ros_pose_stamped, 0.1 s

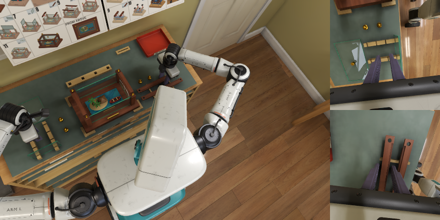R 456 -322 39, 0 0 -100, -100 -8 0, 36. L 385 332 150, 0 0 -100, -100 -7 0, 26. Base. Camera -20 146 1237, 24 -30 -92, -45 -87 17
right_pose: {position: {x: 0.4558, y: -0.3223, z: 0.0394}, orientation: {x: 0.735, y: -0.678, z: 0.000, w: 0.000}}
right_gripper: {position: 0.0362}
left_pose: {position: {x: 0.3846, y: 0.3320, z: 0.1504}, orientation: {x: -0.731, y: 0.682, z: 0.000, w: 0.000}}
left_gripper: {position: 0.0259}
base: {forward: 0.0000, left: 0.0000, turn_left: 0.000}

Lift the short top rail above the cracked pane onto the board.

right_pose: {position: {x: 0.4558, y: -0.3223, z: 0.0714}, orientation: {x: 0.778, y: -0.629, z: 0.000, w: 0.000}}
